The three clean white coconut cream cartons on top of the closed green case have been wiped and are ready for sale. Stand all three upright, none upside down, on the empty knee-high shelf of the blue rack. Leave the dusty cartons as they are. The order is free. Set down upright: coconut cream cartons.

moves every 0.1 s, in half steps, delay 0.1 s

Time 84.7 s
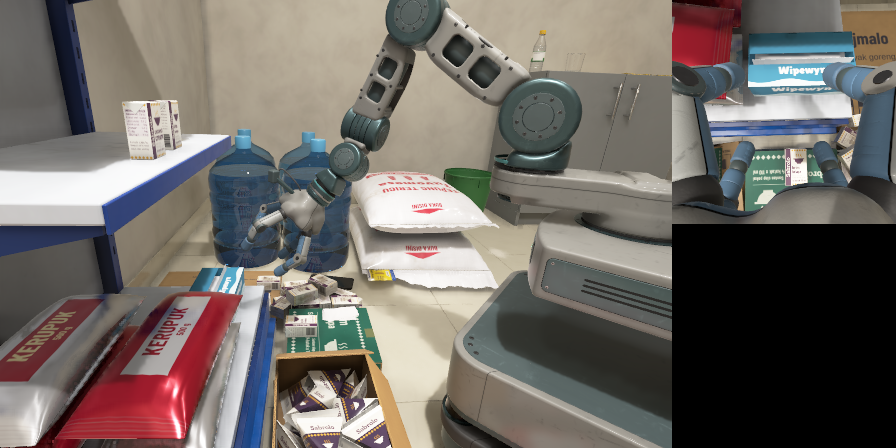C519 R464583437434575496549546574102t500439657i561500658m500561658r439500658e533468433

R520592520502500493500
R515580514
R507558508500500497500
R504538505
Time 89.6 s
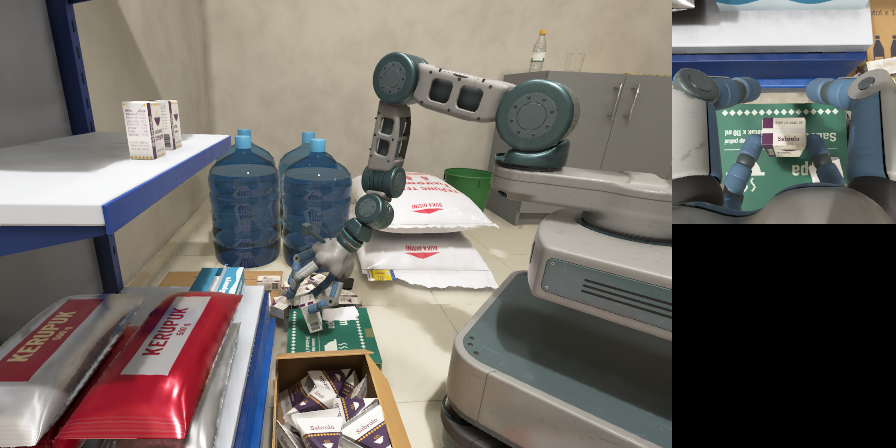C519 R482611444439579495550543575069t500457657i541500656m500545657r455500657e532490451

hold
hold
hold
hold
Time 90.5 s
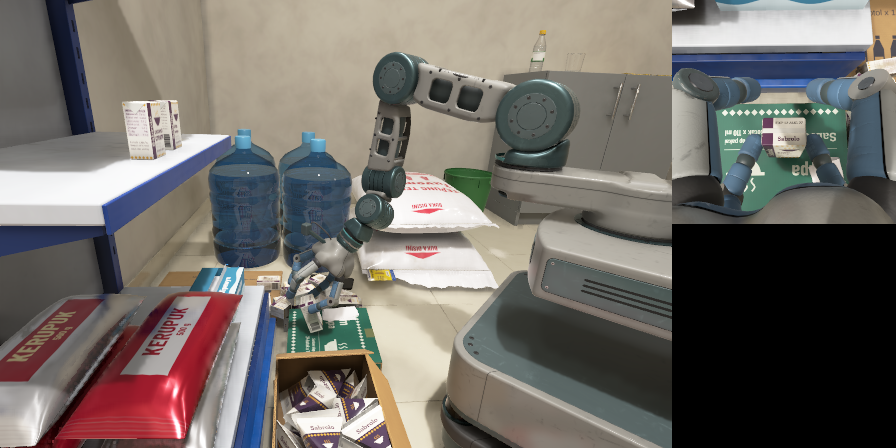C519 R482611444439579495550543575069t500457657i541500656m500545657r455500657e532490451

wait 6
R500492500t500501500i499500500m500495499r505500499
R500484500t500504499i494500499m500490498r510500498
R499470498t500505499i492500498m500488497r511500497
R497454497500500503500r511500497
R495432497500498506500
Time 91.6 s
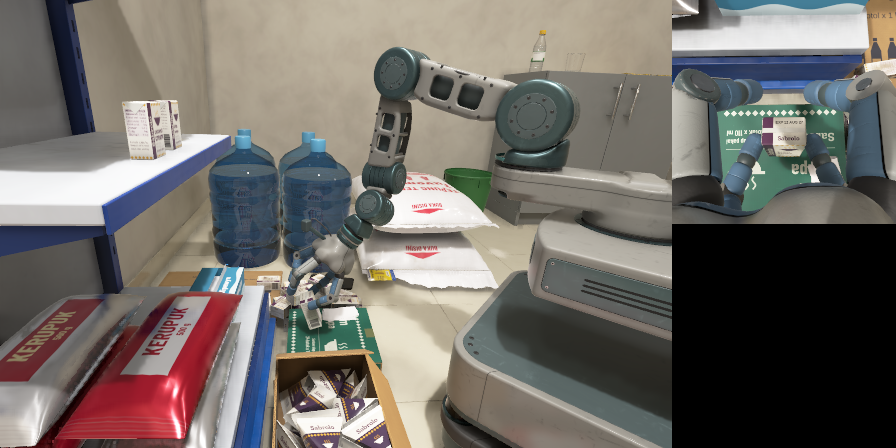C519 R482608444439579495550543575064t500461656i537500656m500544657r456500657e533487450

R492418497498498507500
R488404495499500508500
R485396492501500510500
R484392490499498511500
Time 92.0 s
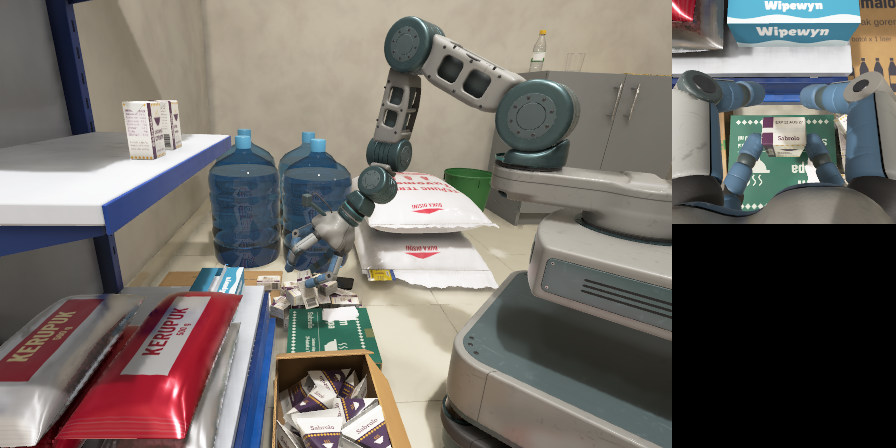C519 R480591443435576495548546575062t500462656i534500655m500544657r457500657e537473447

R485392492499498511500
R486390493499500511500
R485390492499500511500
R483392493499500511500
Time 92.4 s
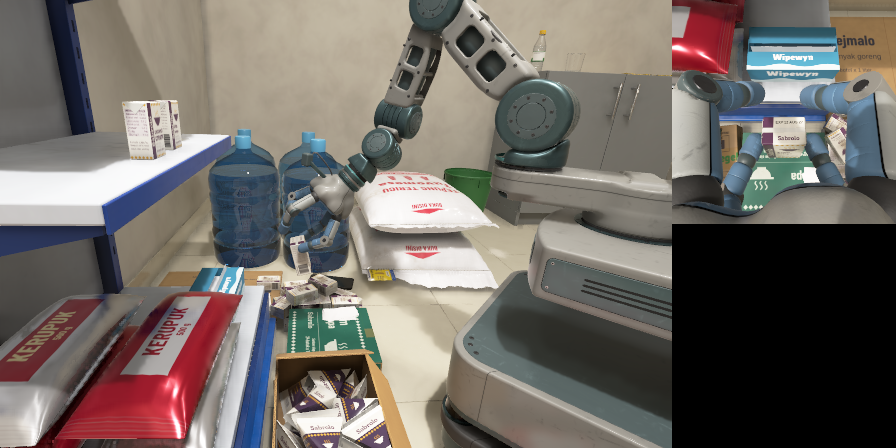C519 R477568441429570494543550575062t500462656i534500655m500544657r457500657e547456439

R483392493499498511500
R485390492499498511500
R485390492499498511500
R484392490499500511500
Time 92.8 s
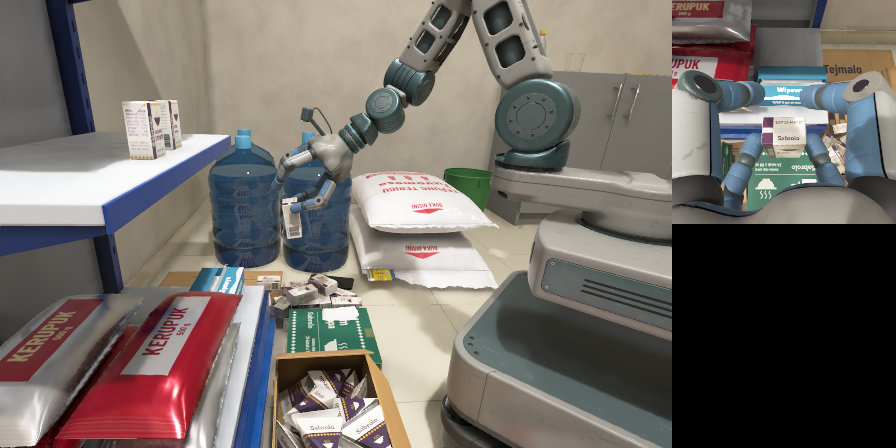C519 R474545440424564494539553575062t500462656i534500655m500544657r457500657e560445429

R482392492499500511500
R482392492499500511500
R478394496499498511500e546488471
R468398494501498510500e533492477
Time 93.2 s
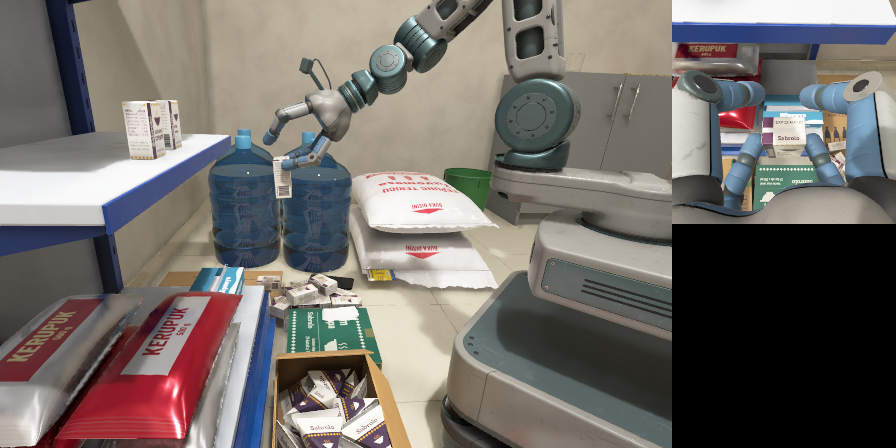C519 R470522438419558493534557575062t500462656i534500655m500544657r457500657e571439418

R458402494501500507500
R445410489
R437424494500500503500
R428442494
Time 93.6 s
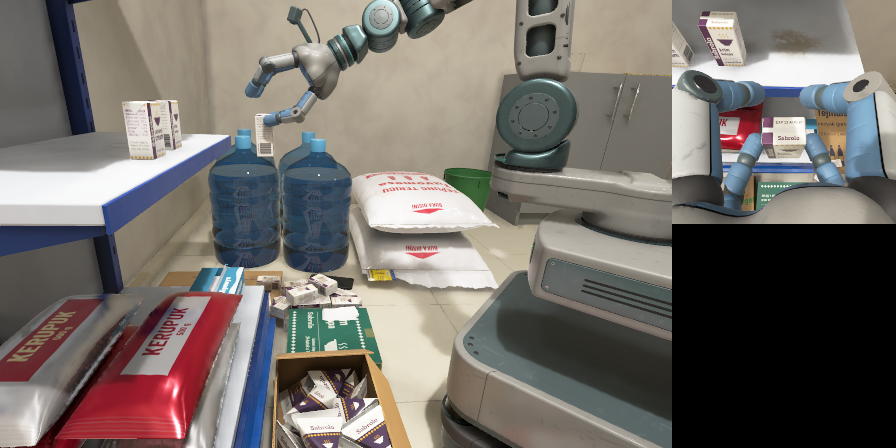C519 R462501436416554493531558575062t500462656i534500655m500544657r457500657e575438414

R421460495
R414480493
R414494493
R417504493
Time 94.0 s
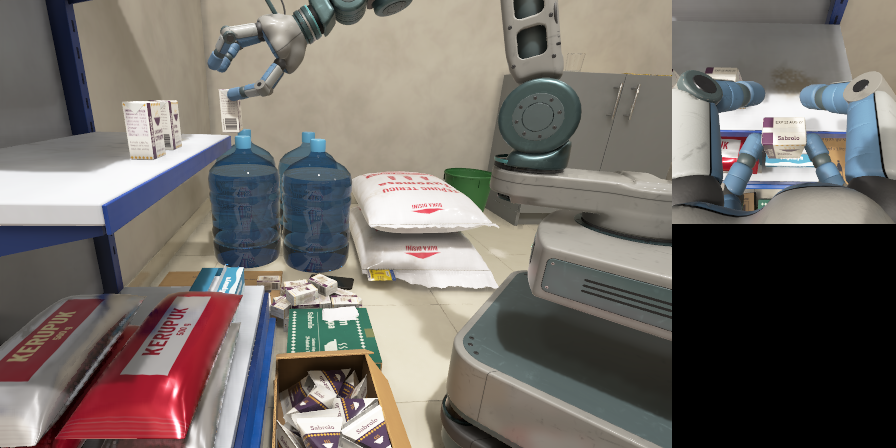C519 R445492435416554492531558575062t500462656i534500655m500544657r457500657e564441415

R424510495
R438516496
R454520495
R472520498
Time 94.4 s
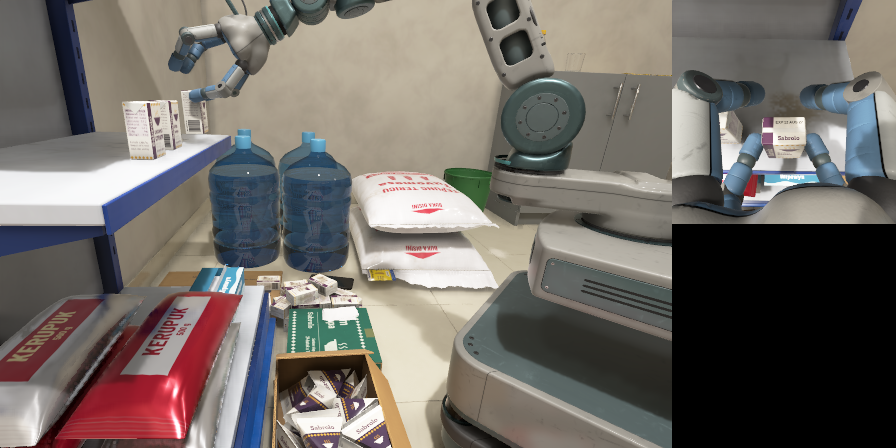C519 R429494433416554492531558575062t500462656i534500655m500544657r457500657e551446418

R486518499
R496512501
R500508500
R500504500
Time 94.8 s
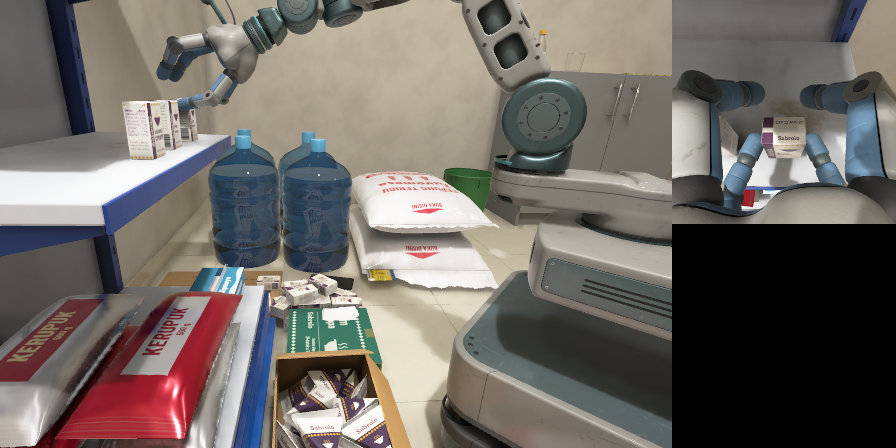C519 R425498433416554493531558575062t500462656i534500655m500544657r457500657e547449418

hold
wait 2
Rr509500498
Rt500496500i505500501m500495498r504500499
Rt500488501i515500502m500505500r494500500
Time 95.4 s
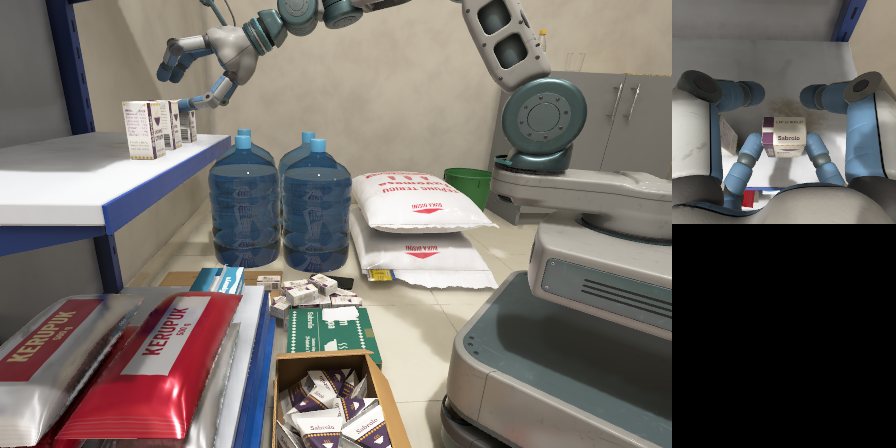C519 R425498433416553493531558575062t500462656i534500655m500544657r457500656e547449418

Rt500483502i521500503m500511501r487500501
Ri517500502m500512501r487500501
hold
Rm500504500
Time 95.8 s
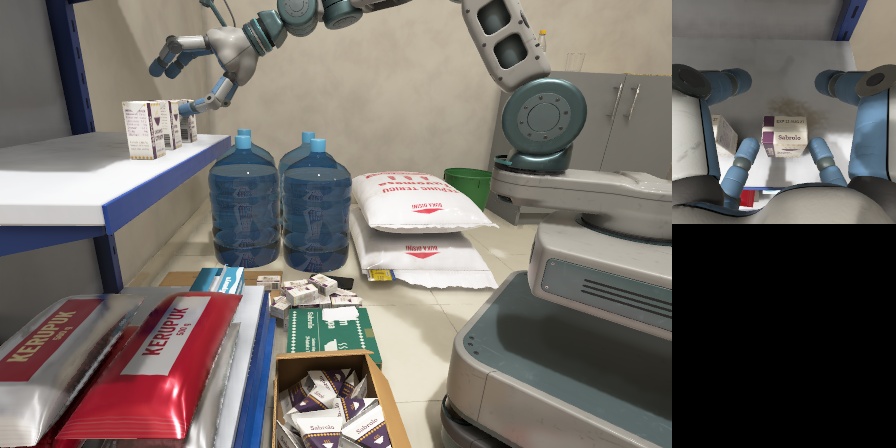C519 R425499433416554493531558575090t500446658i553500657m500554658r446500657e547449418

Rt500499500m500501500r499500500
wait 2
R507498502t500491500i509500500m500508500r492500500
R515496502
R530494503r493500500
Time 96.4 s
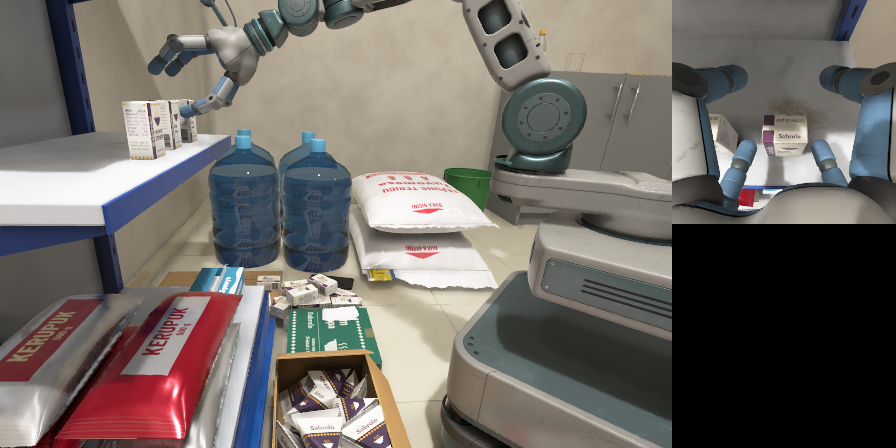C519 R426498433416553493530558575101t500440658i559500658m500560658r440500658e547448418

R542492503
R559490504
R572490506
R584492509
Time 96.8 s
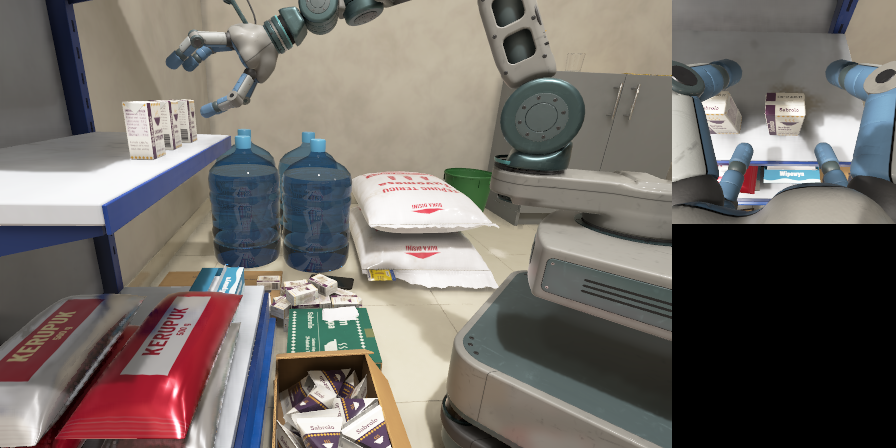C519 R436497434416553493530558575109t500436658i564500657m500564658r436500658e555444417

R592494508
R594494508
R594496508
R583496507
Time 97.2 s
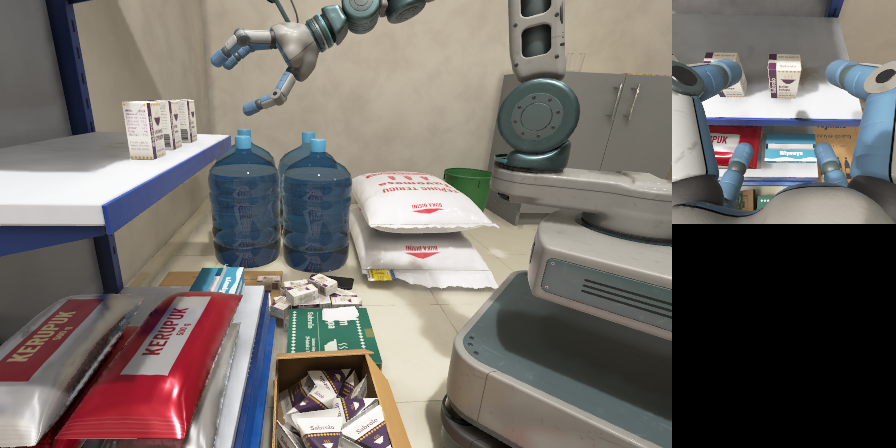C519 R456495436415553493530559575109t500436658i564500657m500564658r436500658e570439414

R569498506
R549500505
R532500504
R514500501
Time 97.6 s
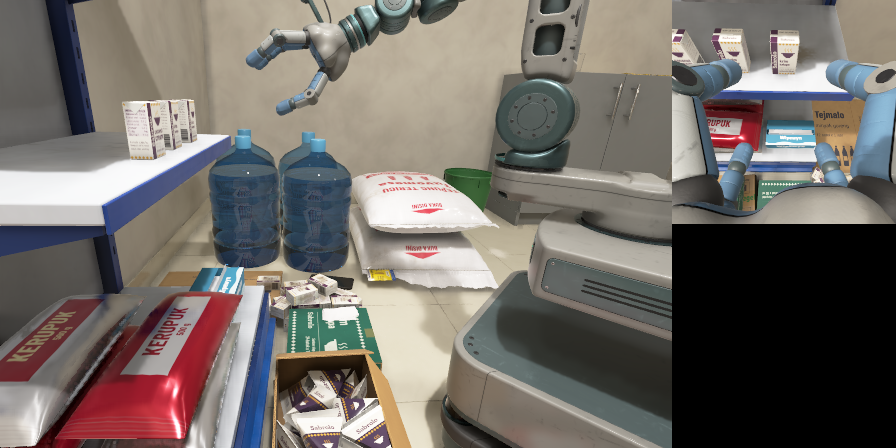C519 R469495437415553493530558575109t500436658i564500657m500564658r436500658e582438411

hold
R500500500
hold
hold
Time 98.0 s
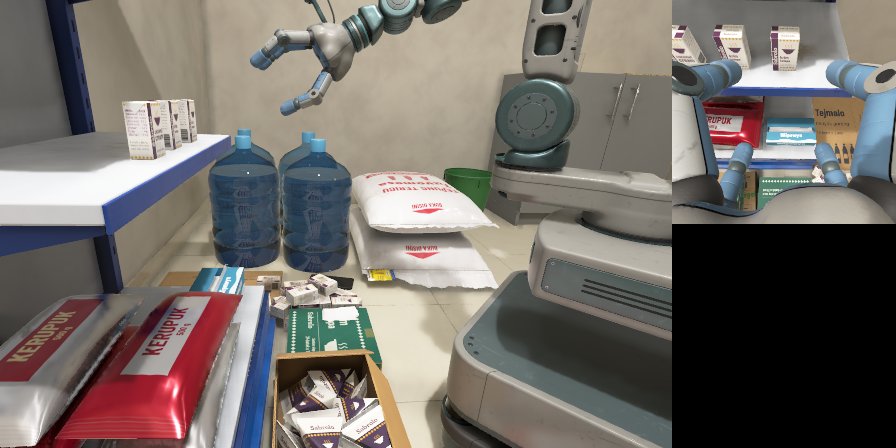C519 R470495437416553493530558575109t500436658i564500657m500564658r436500658e583438411

hold
hold
hold
hold
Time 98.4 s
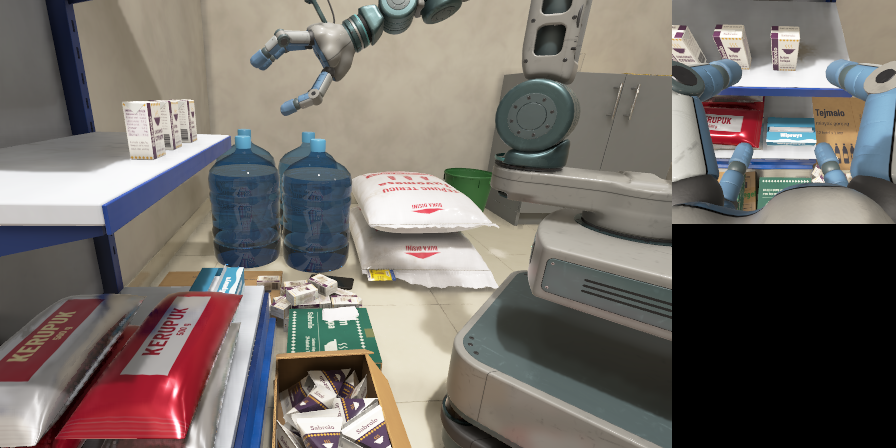C519 R470495437416553493531558575109t500436658i564500657m500564658r436500658e583438411

done
